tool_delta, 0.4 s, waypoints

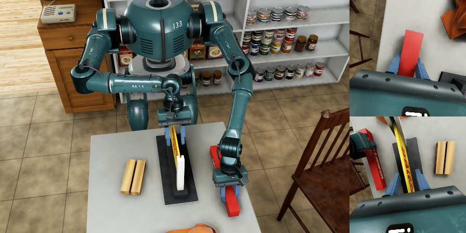R 2 883 735, 6 92 -38, -99 0 -14, 40. L 192 1026 592, 5 94 -33, -99 0 -15, 36. Base. Camera 1045, 0 72 70, 100 0 0

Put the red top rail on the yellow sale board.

R512504465 L508502465500500500490 B500500500
